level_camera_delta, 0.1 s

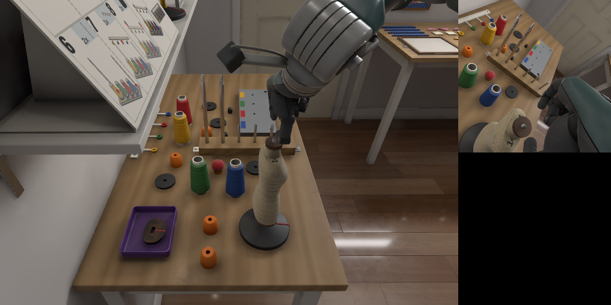R 83 300 427, 0 100 0, -4 -1 100, 27, tips 16 18 107, 16 77 108, 6 44 74, -10 40 66, -21 40 58. Base. Camera 591, 0 63 77, 100 1 0

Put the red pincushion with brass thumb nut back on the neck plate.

R500488501500500500501t500500499i500500500m500500500r500500501l500499501 B500500500
